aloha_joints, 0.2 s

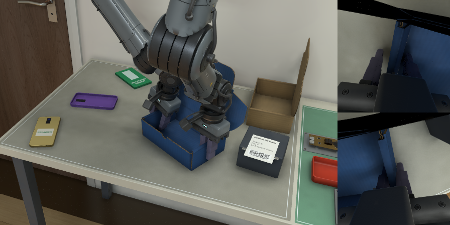R joints -19 2 -35 71 15 -53 10, 173 -73 830, 0 0 -100, 23 -97 0, 13. L joints -13 11 -55 68 23 -64 49, 124 138 823, -6 27 -96, 22 -94 -27, 40. Torso joints 761. Base. Camera -357 -735 1540, 42 71 -57, 87 -49 3
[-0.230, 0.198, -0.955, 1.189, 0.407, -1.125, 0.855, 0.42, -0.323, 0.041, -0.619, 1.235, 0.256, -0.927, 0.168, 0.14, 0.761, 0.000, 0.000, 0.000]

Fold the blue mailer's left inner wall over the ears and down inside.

[-0.277, 0.223, -0.894, 1.256, 0.353, -1.075, 0.848, 0.42, -0.322, 0.039, -0.618, 1.230, 0.254, -0.924, 0.168, 0.10, 0.761, 0.000, 0.000, 0.000]
